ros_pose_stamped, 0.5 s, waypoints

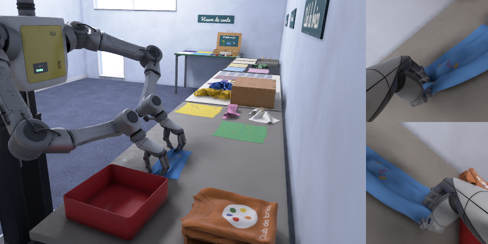R 620 -18 17, 2 0 -100, 100 6 2, 31, tips 15 26 134, 25 74 135, 7 74 135, -11 74 131. L 607 209 15, 2 0 -100, -100 -6 -2, 4, tips 18 -46 129, 24 -65 133, 6 -68 133, -11 -70 131. Base. Camera 1042 -971 586, -30 90 -33, 95 33 3
right_pose: {position: {x: 0.6201, y: -0.0179, z: 0.0169}, orientation: {x: 0.686, y: 0.727, z: 0.006, w: 0.006}}
right_gripper: {position: 0.0315}
right_thumb: {thumb_x: 0.0146, thumb_y: 0.0263, thumb_z: 0.1341}
right_index: {index_x: 0.0249, index_y: 0.0741, index_z: 0.1353}
right_middle: {middle_x: 0.0066, middle_y: 0.0738, middle_z: 0.1348}
right_ring: {ring_x: -0.0114, ring_y: 0.0740, ring_z: 0.1313}
left_pose: {position: {x: 0.6067, y: 0.2090, z: 0.0151}, orientation: {x: -0.728, y: 0.686, z: -0.007, w: 0.007}}
left_gripper: {position: 0.0038}
left_thumb: {thumb_x: 0.0183, thumb_y: -0.0464, thumb_z: 0.1294}
left_index: {index_x: 0.0239, index_y: -0.0653, index_z: 0.1331}
left_middle: {middle_x: 0.0065, middle_y: -0.0675, middle_z: 0.1334}
left_ring: {ring_x: -0.0112, ring_y: -0.0696, ring_z: 0.1313}
base: {forward: 0.0000, left: 0.0000, turn_left: 0.000}

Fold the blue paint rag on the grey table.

right_pose: {position: {x: 0.6259, y: -0.0184, z: 0.0134}, orientation: {x: 0.686, y: 0.727, z: 0.005, w: 0.005}}
right_gripper: {position: 0.0171}
right_thumb: {thumb_x: 0.0159, thumb_y: 0.0326, thumb_z: 0.1342}
right_index: {index_x: 0.0249, index_y: 0.0647, index_z: 0.1354}
right_middle: {middle_x: 0.0066, middle_y: 0.0658, middle_z: 0.1357}
right_ring: {ring_x: -0.0114, ring_y: 0.0641, ring_z: 0.1313}
left_pose: {position: {x: 0.6123, y: 0.2101, z: 0.0131}, orientation: {x: -0.728, y: 0.686, z: -0.005, w: 0.005}}
left_gripper: {position: 0.0000}
left_thumb: {thumb_x: 0.0193, thumb_y: -0.0642, thumb_z: 0.1221}
left_index: {index_x: 0.0230, index_y: -0.0528, index_z: 0.1290}
left_middle: {middle_x: 0.0065, middle_y: -0.0598, middle_z: 0.1319}
left_ring: {ring_x: -0.0111, ring_y: -0.0647, ring_z: 0.1313}
base: {forward: 0.0000, left: -0.0001, turn_left: 0.000}
